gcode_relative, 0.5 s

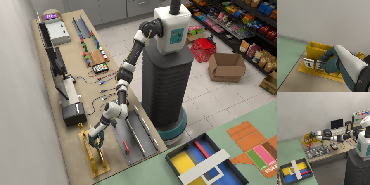R 540 -649 95, 47 -9 -88, 2 -99 12, 0, tips 16 38 124, 25 52 126, 6 54 125, -10 43 56, -22 42 51. Base. Camera 1100 -596 1139, -63 20 -75, 31 95 0

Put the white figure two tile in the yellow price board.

G91 G1 X-0.5 Y0.6 Z-8.1 A-0.7 B-0.2 C0.0 S0.0
